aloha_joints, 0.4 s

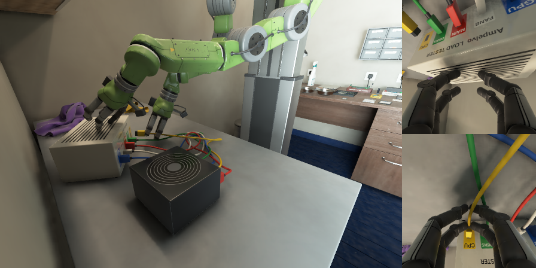R joints -21 -19 75 33 2 -86 -6, 558 -118 41, 39 -26 -88, 56 83 1, 0, tips 18 -8 147, 18 8 147, -18 9 143, -18 -9 144. L joints -17 37 20 35 53 -70 -122, 713 -128 141, 36 -62 -70, 86 51 0, 32, tips 18 24 147, 18 -24 147, -18 -24 147, -18 24 146. Torso joints 748. Base. Camera 858 468 325, -63 -66 -41, -72 69 -2
[-0.305, 0.649, 0.354, 0.606, 0.932, -1.224, -2.121, 0.25, 0.018, 0.024, 0.147, 0.018, -0.024, 0.147, -0.018, -0.024, 0.147, -0.018, 0.024, 0.146, -0.361, -0.335, 1.302, 0.569, 0.026, -1.499, -0.106, 0.00, 0.018, -0.008, 0.147, 0.018, 0.008, 0.147, -0.018, 0.009, 0.143, -0.018, -0.009, 0.144, 0.748, 0.000, 0.000, 0.000]

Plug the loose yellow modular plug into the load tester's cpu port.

[-0.306, 0.663, 0.327, 0.588, 0.923, -1.199, -2.141, 0.25, 0.019, 0.025, 0.147, 0.018, -0.022, 0.148, -0.018, -0.024, 0.147, -0.018, 0.023, 0.147, -0.339, -0.254, 1.284, 0.506, 0.082, -1.562, -0.151, 0.00, 0.018, -0.008, 0.147, 0.018, 0.009, 0.147, -0.018, -0.008, 0.135, -0.018, 0.008, 0.135, 0.747, 0.000, 0.000, 0.000]
